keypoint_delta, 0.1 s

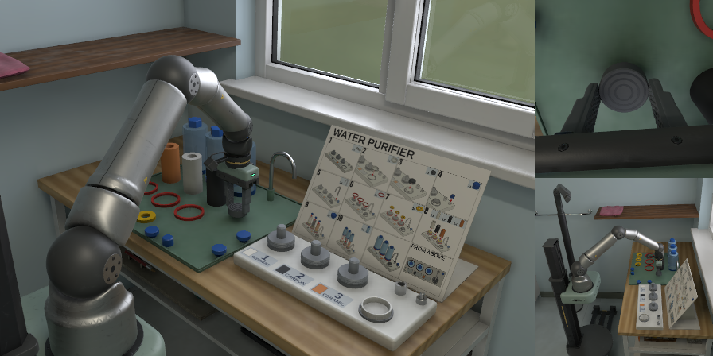R -66 717 1378, 0 100 0, -73 0 68, 50. Base. Camera 765, 1 42 91, 100 -2 0

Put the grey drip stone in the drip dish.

R508472473497500503504500497 B500500500
